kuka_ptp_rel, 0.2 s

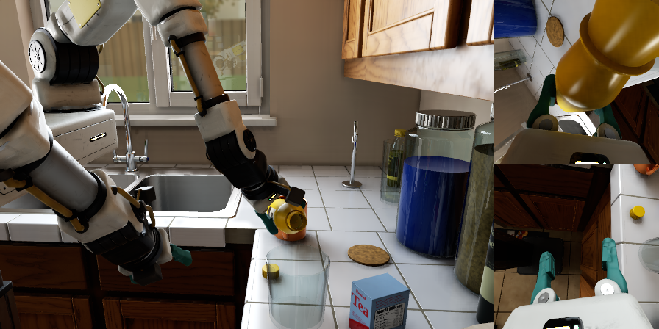R joints 49 78 40 132 -147 3 -174, 298 -24 98, 4 68 -73, 93 24 27, 72. L joints -30 54 -6 104 101 -33 -142, 504 101 142, 45 44 -78, -72 -33 -61, 55. Torso joints 930. Camera 493 -530 415, -9 96 -27, 100 9 -2

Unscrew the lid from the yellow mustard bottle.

R: PTP_REL {A1 0.07, A2 0.26, A3 0.00, A4 0.05, A5 -0.14, A6 0.25, A7 -0.03}
L: PTP_REL {A1 0.10, A2 -0.01, A3 -0.07, A4 0.03, A5 -0.12, A6 0.10, A7 0.01}
L: GRIP(46.4)
